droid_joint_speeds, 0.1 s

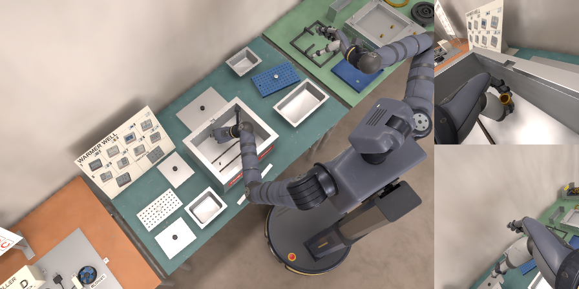R joints 102 52 -69 137 -132 91 -34, 502 -125 642, 65 61 -45, 70 -71 5, 96, tips 15 -12 123, 21 106 124, 4 106 125, -13 107 122, -28 104 102. L joints 23 18 -34 77 -17 -77 109, 603 263 85, 35 -7 -94, -34 -94 -6, 16, tips 15 -30 123, 23 -59 124, 6 -65 125, -10 -43 56, -22 -42 51. Torso joints 872. Base. Camera -76 589 1737, 35 -16 -92, -51 -86 -5

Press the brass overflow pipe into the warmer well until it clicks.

[0.02, 0.03, 0.03, 0.05, 0.03, 0.02, 0.02, 0.00, 0.000, 0.000, 0.000, 0.000, 0.000, 0.000, 0.000, 0.000, 0.000, 0.000, 0.000, 0.000, 0.000, 0.000, 0.000, -0.04, 0.05, 0.03, 0.24, 0.02, -0.16, -0.07, 0.98, 0.000, 0.000, 0.000, 0.000, 0.000, 0.000, 0.000, 0.000, 0.000, 0.000, 0.000, 0.000, 0.000, 0.000, 0.000, 0.001, 0.000, 0.000, 0.00]
